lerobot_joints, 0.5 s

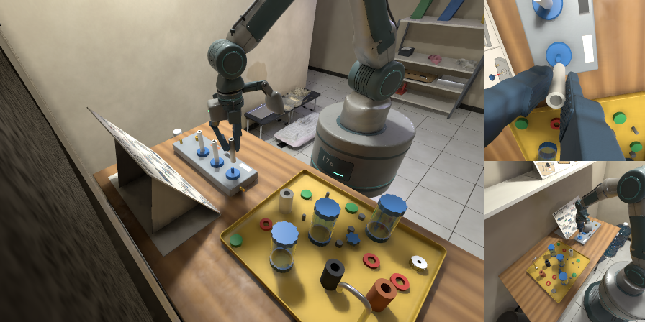R joints 16 24 106 0 50 -81, 525 -138 158, 0 1 -100, -91 42 1, 15. Torso joints 142. Base. Camera 857 328 569, -47 -61 -64, -77 63 -4
{"j1.pos": 15.7, "j2.pos": 24.2, "j3.pos": 106.4, "j4.pos": 0.4, "j5.pos": 49.5, "j6.pos": -81.5, "grip.pos": 16, "t1.pos": 142.0, "forward.pos": 0.0, "left.pos": 0.0, "turn_left.pos": 0.0}

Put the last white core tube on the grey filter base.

{"j1.pos": 16.3, "j2.pos": 26.0, "j3.pos": 106.8, "j4.pos": 0.0, "j5.pos": 47.1, "j6.pos": -81.7, "grip.pos": 0, "t1.pos": 142.0, "forward.pos": 0.0, "left.pos": 0.0, "turn_left.pos": 0.0}
